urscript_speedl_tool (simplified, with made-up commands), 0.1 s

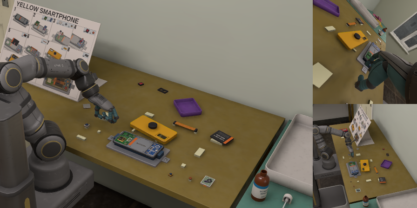R -128 945 1371, 3 100 4, 86 0 -51, 20, tips 14 17 91, 13 62 92, 5 36 62. Base. Camera 991, 3 53 85, 100 -6 0

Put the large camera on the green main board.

speedl(in_tool([-0.064, -0.159, 0.033, 0.02, -0.13, 0.02]), a=5)
rq_move(190)
set_thumb([0.000, 0.000, 0.000])
set_index([0.000, 0.000, 0.000])
set_middle([0.000, 0.000, 0.000])
set_base([0.000, 0.000, 0.00])
